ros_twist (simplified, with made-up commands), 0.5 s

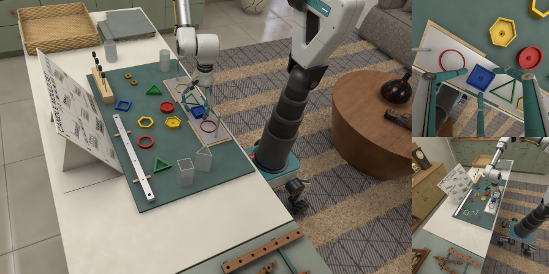R 423 -81 819, 0 0 -100, 1 -100 0, 74, tips 0 -42 199, 37 22 200, -39 23 199. Base. Camera 893 729 1664, -37 -58 -73, -89 44 10

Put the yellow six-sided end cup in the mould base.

twist: {linear: {x: 0.069, y: 0.007, z: 0.086}, angular: {x: 0.00, y: 0.00, z: -0.12}}
gripper: {position: 0.073}
thumb: {thumb_x: 0.000, thumb_y: -0.002, thumb_z: 0.001}
index: {index_x: 0.000, index_y: 0.000, index_z: 0.000}
middle: {middle_x: 0.002, middle_y: -0.002, middle_z: 0.000}
cmd_vel: {linear: {x: 0.000, y: 0.000}, angular: {z: 0.000}}
